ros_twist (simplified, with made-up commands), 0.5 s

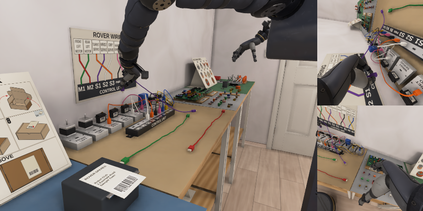R 465 -276 290, -13 31 -94, 92 39 0, 96, tips 15 -12 123, 21 106 124, 4 106 125, -13 107 122, -28 104 102. L 548 440 178, 61 27 -75, -41 91 0, 2, tips 16 -33 124, 16 -56 125, 7 -45 62, -10 -43 56, -22 -42 51. Base. Camera -299 826 335, 80 -54 -25, -55 -83 2

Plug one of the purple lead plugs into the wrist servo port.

right_twist: {linear: {x: 0.000, y: 0.000, z: 0.000}, angular: {x: 0.00, y: 0.00, z: 0.00}}
right_gripper: {position: 0.096}
right_thumb: {thumb_x: 0.000, thumb_y: 0.000, thumb_z: 0.000}
right_index: {index_x: 0.000, index_y: 0.000, index_z: 0.000}
right_middle: {middle_x: 0.000, middle_y: 0.000, middle_z: 0.000}
right_ring: {ring_x: 0.000, ring_y: 0.000, ring_z: 0.000}
right_little: {little_x: 0.000, little_y: 0.000, little_z: 0.000}
left_twist: {linear: {x: 0.016, y: 0.005, z: -0.140}, angular: {x: 0.02, y: -0.10, z: 0.09}}
left_gripper: {position: 0.000}
left_thumb: {thumb_x: 0.002, thumb_y: 0.003, thumb_z: 0.002}
left_index: {index_x: 0.000, index_y: -0.004, index_z: 0.003}
left_middle: {middle_x: 0.000, middle_y: 0.000, middle_z: 0.000}
left_ring: {ring_x: 0.000, ring_y: 0.000, ring_z: 0.000}
left_little: {little_x: 0.000, little_y: 0.000, little_z: 0.000}
cmd_vel: {linear: {x: 0.000, y: 0.000}, angular: {z: 0.000}}
